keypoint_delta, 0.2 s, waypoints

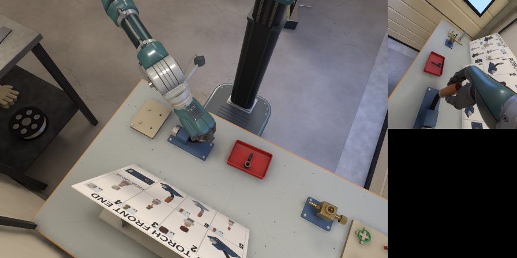R 19 717 323, 1 100 0, 74 0 -68, 18, tips 14 29 125, 23 63 126, 5 61 125, -10 43 56, -22 42 51. Camera 863, 0 91 42, 100 1 0

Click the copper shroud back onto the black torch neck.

R499496499511499491489500511t503526491i498485495m500490496r500500500l500500500
